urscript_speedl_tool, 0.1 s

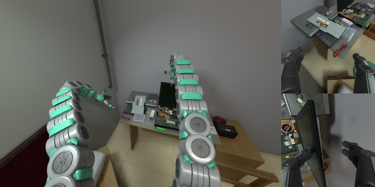R 304 478 907, 11 92 37, 26 -39 88, 70, tips 0 -43 146, 12 44 146, -12 44 146. L -260 589 729, 64 71 29, 41 0 -91, 126, tips 0 75 145, 12 -74 147, -12 -74 147. Camera 750, 0 56 83, 100 0 0

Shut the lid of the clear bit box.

speedl(in_tool([-0.002, 0.022, 0.019, 0.00, 0.00, 0.00]), a=5) # right
rq_move(118) # right
set_thumb([0.000, -0.009, -0.009]) # right
set_index([0.000, 0.000, 0.000]) # right
set_middle([0.000, 0.000, 0.000]) # right
speedl(in_tool([0.000, 0.000, 0.000, 0.00, 0.00, 0.00]), a=5) # left
rq_move(0) # left
set_thumb([0.000, 0.000, 0.000]) # left
set_index([0.000, 0.000, 0.000]) # left
set_middle([0.000, 0.000, 0.000]) # left
